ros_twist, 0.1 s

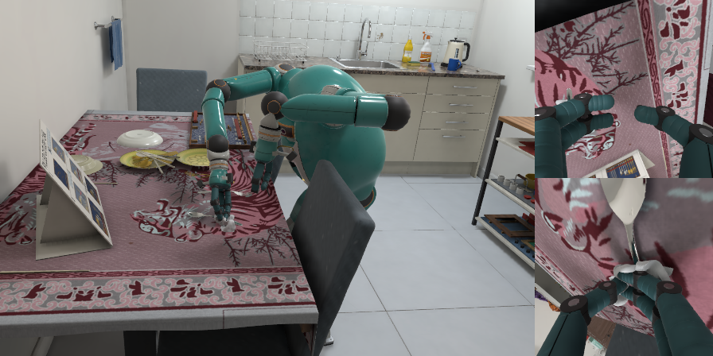R 457 295 27, 7 62 -78, -63 -58 -52, 0, tips 0 -5 145, 12 1 146, -12 1 148. L 399 468 186, 16 5 -99, 49 86 13, 21, tips 0 20 129, 12 -18 130, -12 -18 130. Base. Camera 744 1533 690, -30 -87 -38, -95 31 6

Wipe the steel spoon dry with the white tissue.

right_twist: {linear: {x: -0.092, y: 0.063, z: 0.030}, angular: {x: -0.19, y: -0.31, z: 0.03}}
right_gripper: {position: 0.000}
right_thumb: {thumb_x: 0.000, thumb_y: 0.000, thumb_z: 0.000}
right_index: {index_x: 0.000, index_y: 0.000, index_z: 0.000}
right_middle: {middle_x: 0.000, middle_y: 0.000, middle_z: 0.000}
left_twist: {linear: {x: 0.000, y: 0.000, z: 0.000}, angular: {x: 0.00, y: 0.00, z: 0.00}}
left_gripper: {position: 0.021}
left_thumb: {thumb_x: 0.000, thumb_y: 0.000, thumb_z: 0.000}
left_index: {index_x: 0.000, index_y: 0.000, index_z: 0.000}
left_middle: {middle_x: 0.000, middle_y: 0.000, middle_z: 0.000}
cmd_vel: {linear: {x: 0.000, y: 0.000}, angular: {z: 0.00}}
